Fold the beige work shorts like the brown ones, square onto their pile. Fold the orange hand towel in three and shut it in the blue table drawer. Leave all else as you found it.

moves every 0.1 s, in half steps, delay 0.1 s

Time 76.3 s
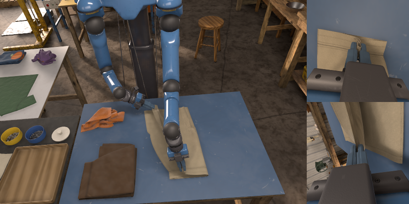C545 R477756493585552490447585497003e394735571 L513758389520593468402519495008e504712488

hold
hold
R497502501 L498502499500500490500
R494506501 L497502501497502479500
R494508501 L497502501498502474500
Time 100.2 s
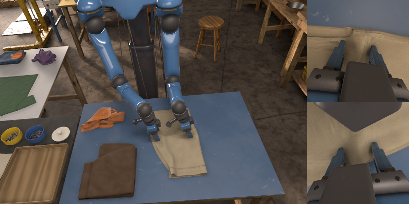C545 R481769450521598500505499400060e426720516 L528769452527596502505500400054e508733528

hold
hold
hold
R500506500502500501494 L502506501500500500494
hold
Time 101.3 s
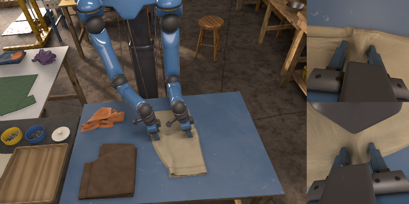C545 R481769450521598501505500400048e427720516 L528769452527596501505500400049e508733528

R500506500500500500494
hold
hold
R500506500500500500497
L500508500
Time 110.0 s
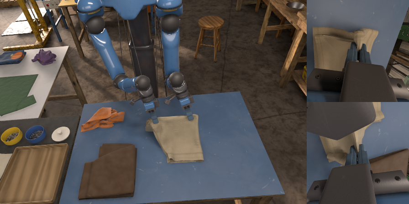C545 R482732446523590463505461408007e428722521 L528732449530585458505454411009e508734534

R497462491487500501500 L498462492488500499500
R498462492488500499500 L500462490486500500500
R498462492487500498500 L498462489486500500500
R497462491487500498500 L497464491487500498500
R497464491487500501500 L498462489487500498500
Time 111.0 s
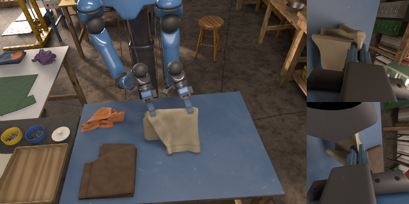C545 R480712440522580445503443418007e431720519 L527713442529575441503437422009e508732525

R486460485491506499500 L487460479493504500500
R485462487491504499500 L485462480493506500500
R483466489490504500500 L483466479493506500500
R481472489490504500500 L484472477493504500500
R480476491490506500500 L482476476493504500500
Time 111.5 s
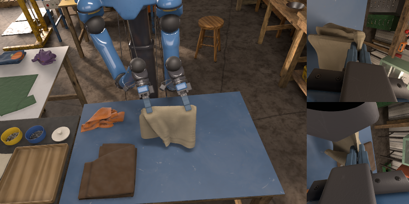C545 R476702436520575437499436423007e432718516 L523702437526571434499432427009e507729517

R477480494493510500500 L478480475493510500500
R475482498496514499500 L474482475496516499500
R471482497498516499500 L468482473497518501500
R466484496498518499500 L464484471497518501500
R462486496497516501500 L458486469497516501500
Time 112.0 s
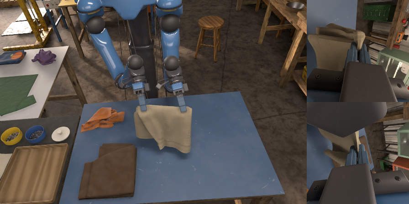C545 R469697434512572431490432427007e432717515 L515697428517567428490429431009e506726510

R462488496497514501500 L457488471497516501500
R474492499498510499500 L474490482497510501500
L491496496
hold
hold
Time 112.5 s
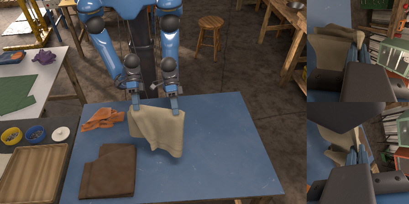C545 R462695434506571430483431429007e431717514 L508695423510566426484428433009e504725507

hold
hold
hold
hold
L502498501
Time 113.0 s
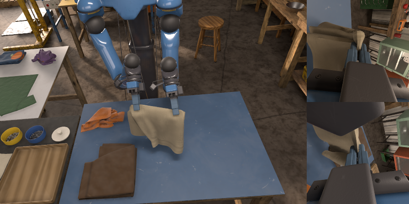C545 R462695434506571430484431429007e431717514 L508695423510566426484428433009e504725507

hold
hold
hold
hold
hold
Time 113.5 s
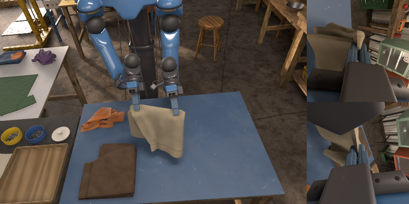C545 R463695434506571430484431429007e431717514 L508695423510566426484428433009e504725507

hold
hold
hold
hold
hold
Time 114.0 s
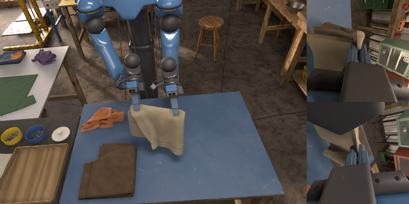C545 R463695434506571430484431429007e431717514 L508695423510566426484428433009e504725507

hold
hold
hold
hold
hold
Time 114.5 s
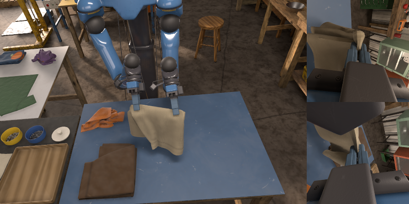C545 R463695434506571430484431429007e431717514 L508695423510566426484428433009e504725507

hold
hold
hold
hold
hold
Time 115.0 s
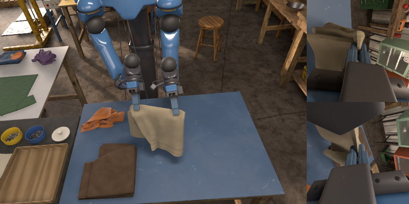C545 R463695434506571430484431429007e431717514 L508695423510566426484428433009e504725507

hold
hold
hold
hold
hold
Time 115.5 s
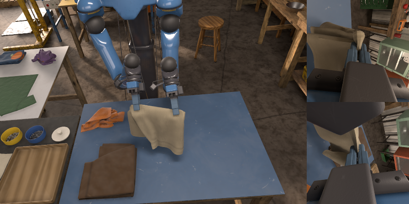C545 R463695434506571430484431429007e431717514 L508695423510566426484428433009e504725507

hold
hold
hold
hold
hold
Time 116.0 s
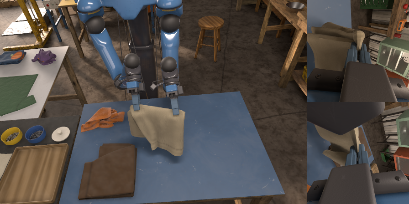C545 R463695434506571430484431429007e431717514 L508695423510566426484428433009e504725507

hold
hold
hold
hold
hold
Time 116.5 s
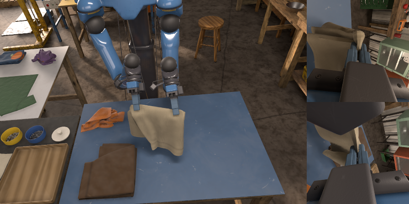C545 R463695434506571430484431429007e431717514 L508695423510566426484428433009e504725507

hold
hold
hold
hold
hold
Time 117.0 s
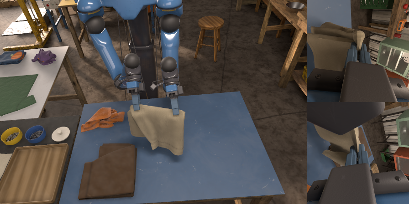C545 R463695434506571430484431429007e431717514 L508695423510566426484428433009e504725507

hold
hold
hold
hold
R481496499498508499500 L479496485498508499500
R463492497498514499500 L457492471497516501500
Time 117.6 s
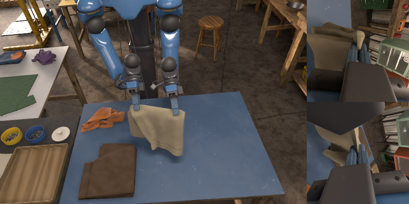C545 R462695434506571430483431430007e431717514 L508695423510566426484427433009e504725506

R456492497498516499500 L448492467497518501500
R456494497496516499500 L448494467496518499500
R459498496496518499500 L449496468494518501500
R461498497498518499500 L450496471496518502500
R461498497498518499500 L448498470496520502500
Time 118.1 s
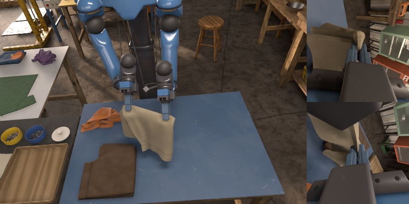C545 R452694432497569428473430434007e429718514 L495694415498564423474426438009e501723503

R459498496497518501500 L445498467496520502500
R456498497497518501500 L442498468494520501500
R458498498496520499500 L441498469494520501500
R459498496496520499500 L441498469496520502500
R459498496497518501500 L441498469496518502500
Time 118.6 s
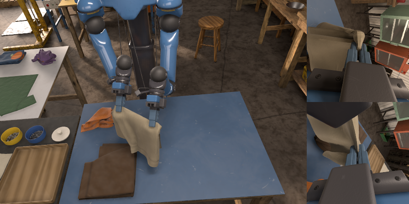C545 R440694431484567428461429442007e426719514 L480694406483562423464423446009e498720500

R461500497498518499500 L441498469496518502500
R462500496498518499500 L441498469496520502500
R463498494497518501500 L440498471494518501500
R463498494497518501500 L440498471494516501500
R463498494496518499500 L440498471495516504500
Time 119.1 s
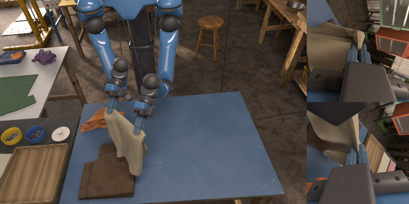C545 R430694430472566430452428450007e424719513 L463694397469559426457421456009e494717495

R463498494497518498500 L440498471495518504500
R464498492498518499500 L438498470493518503500
R464498492497518501500 L437498472494516501500
R464498492497518501500 L437498472496516502500
R465498491497516501500 L438498474495516504500
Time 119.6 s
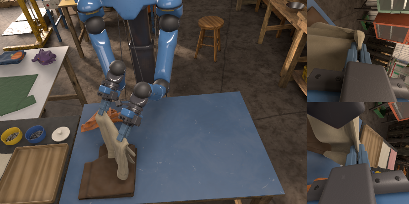C545 R419694427461565434444427461007e422719511 L446694389456555429452419467009e489711490

R467496492497518501500 L439498476495516504500
R468498493497518498500 L441496477493516503500
R467498495497518498500 L445498482493516503500
R467498495497516501500 L445498484496516502500
R470498494497514501500 L447498486496514502500
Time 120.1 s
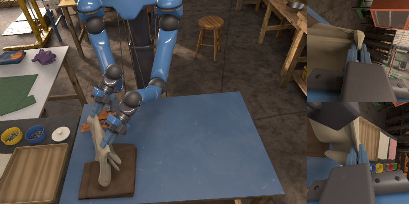C545 R409694425450564441437427474007e419717507 L427694382442550436450416479009e483703484

R470498494497512501500 L449498487496510502500
R471498497498510499500 L450500488498508503500
R471500497498510499500 L450498488498508503500
R472500495497510501500 L452500489496508502500
R472500495497510501500 L454500490496508502500
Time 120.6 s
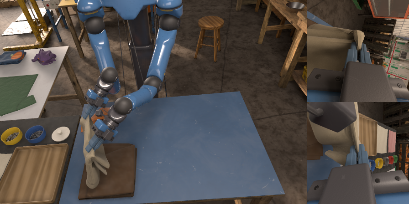C545 R401694423444563446435427482007e416716505 L413694378435547441450414486009e478697481

R473500496497510501500 L454502490496508502500
R473502496497510501500 L454500490496508502500
R473502496498510499500 L455502491498508503500
R475502498498510499500 L457502492498506503500
R475502498497510501500 L458502493496506502500
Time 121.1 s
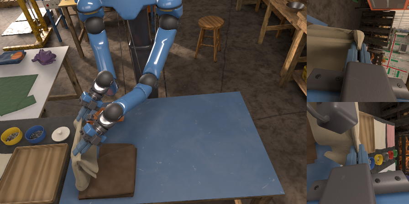C545 R393695421440562450433426489007e414716504 L400695375429544445452413492009e473688477

R475502498497508501500 L460502495496508502500
R477502499498508499500 L462502496496508502500
R478502500498510499500 L465502498496508502500
R487500501 L478500500
hold
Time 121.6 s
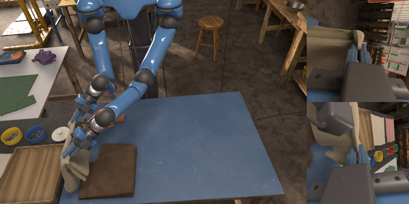C545 R387696420436562455432427496007e412715503 L390696374425542449453412497009e469681475

hold
hold
hold
hold
hold
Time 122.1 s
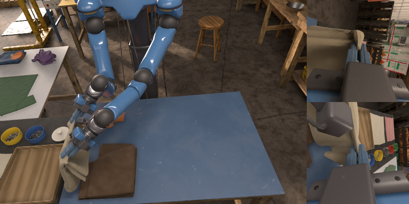C545 R386696420436562455432427496007e412715503 L389696374425542449453412498009e469680475

hold
L500498500
hold
L500498500
hold
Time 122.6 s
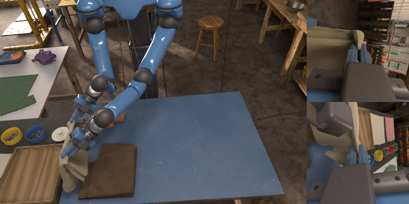C545 R386696420436562455432427496007e412715503 L389696374425542449453412498009e469680475

hold
hold
hold
hold
hold
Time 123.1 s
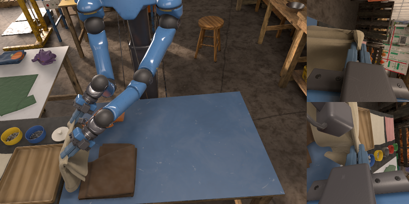C545 R386696420436562455432427496007e412715503 L389696374425542449453412498009e469680475

hold
hold
hold
hold
hold
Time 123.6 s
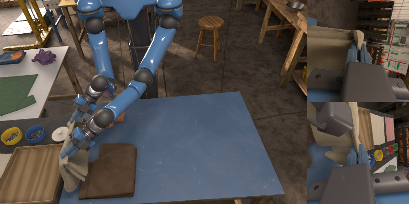C545 R386696420436562455432427496007e412715503 L389696374425542449453412498009e469680475

hold
hold
hold
hold
hold
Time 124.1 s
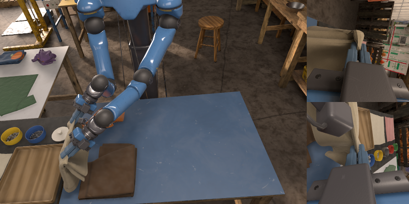C545 R386696420436562455432427496007e412715503 L389696374425542449453412498009e469680475

hold
hold
hold
R494506501498500499500 L493508500500498500500
R487516501 L486516500
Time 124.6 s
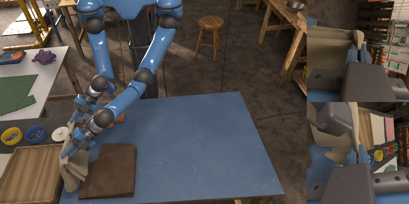C545 R386696420436562455432427496007e411716503 L389696373425542449453412498009e469680475

R484520502499500497500 L483520500497496501500
R486520503499500497500 L484520499
R489518502499500497500 L487520501497496501500
R493518503 L490516500
R495520504499500497500 L494520501497496501500
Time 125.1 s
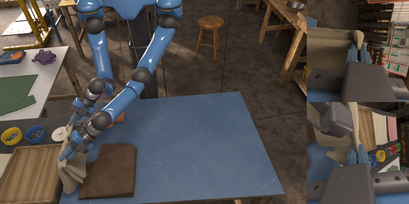C545 R383702420437563455431428496007e409717505 L385702373426541447453412497009e467679475

R496520502498500496500 L498518499
R499520502 L498520499
R501520503499500497500 L498518499500498500500
R502520504501502496500 L502520501
R503520502 L503522499
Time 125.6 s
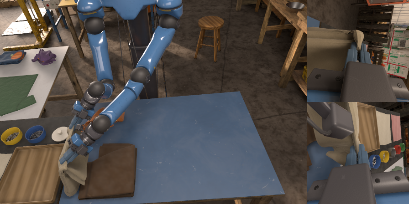C545 R382708420439565454429430497007e408720508 L384708373427541445453412497009e466678476

R503520502501500498500 L503522499
R503520502501500496500 L504520501
R503518502 L504520501
R505518503501502496500 L504518501
R508518503 L506516502
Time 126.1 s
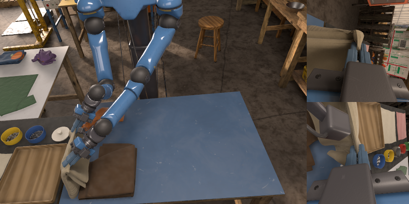C545 R382713420441567455426432497007e407721510 L385714373427541445453412497009e465676475

R511516502502500497500 L510514500501502498500
R518514502501500496500 L514514500
R522512503501500496500 L519512501501502498500
R525514505501500496500 L525516502499502497500
R527512504502502494500 L527512504499502497500
